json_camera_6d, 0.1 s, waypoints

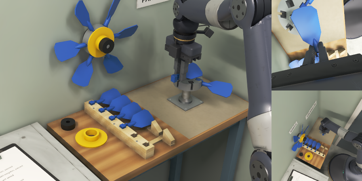R 139 -47 1421, -5 86 52, 65 42 -64, 13. Base. Camera 831, 5 -86 -52
{"arm": {"position": [0.139, -0.047, 1.421], "rotation": [0.763, -0.303, 0.571, 0.645, 0.421, -0.638], "gripper": 0.013}, "base": [0.000, 0.000, 0.000]}

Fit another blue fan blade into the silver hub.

{"arm": {"position": [0.202, -0.134, 1.474], "rotation": [0.763, -0.306, 0.569, 0.645, 0.422, -0.637], "gripper": 0.000}, "base": [0.001, 0.000, 0.000]}
